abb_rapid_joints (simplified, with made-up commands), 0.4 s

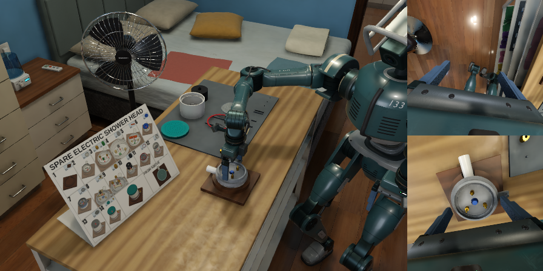R joints 85 42 -83 84 -94 93 106, 530 -243 887, 0 -1 -100, -91 -42 1, 110. L joints 135 52 -123 103 -64 89 -125, 436 276 1037, 0 0 -100, 22 -98 0, 110. Torso joints 327. Base. Camera 1212 490 1802, -48 -63 -61, -80 60 0
T_ROB_R: MoveAbsJ [84.9,42.3,-83.5,83.7,-94.5,93.3,106.4], v10, fine, tool0;
T_ROB_R: g_MoveTo 110.0;
T_ROB_L: MoveAbsJ [135.2,52.4,-122.9,102.5,-64.0,89.5,-125.0], v10, fine, tool0;
T_ROB_L: g_MoveTo 110.0;
Set_torso [326.6];
Set_base [0.0,0.0,0.0];

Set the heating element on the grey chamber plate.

T_ROB_R: MoveAbsJ [86.4,51.8,-81.7,94.3,-92.4,96.3,105.4], v150, fine, tool0;
T_ROB_R: g_MoveTo 70.0;
